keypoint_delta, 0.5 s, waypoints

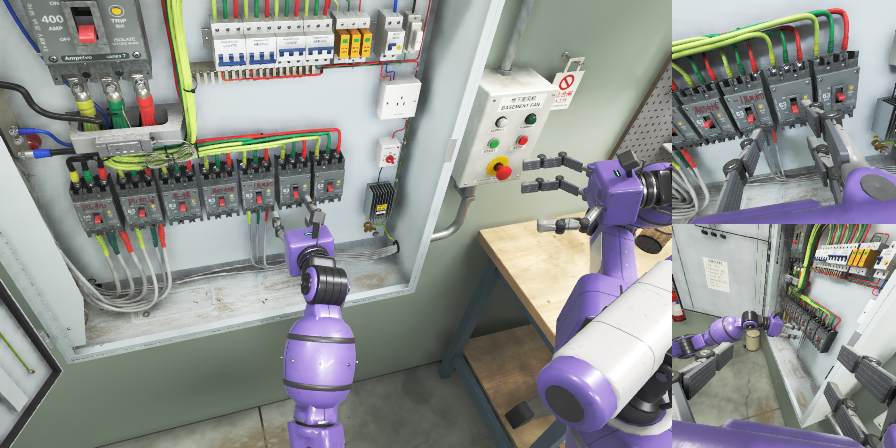R 384 508 618, -95 29 11, 12 2 99, 128. L -44 695 742, -29 21 93, 96 0 30, 59. Camera 1941, 5 69 72, 100 -7 0

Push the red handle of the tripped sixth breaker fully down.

R499501500500500501500501501 L527496412557501518442501483
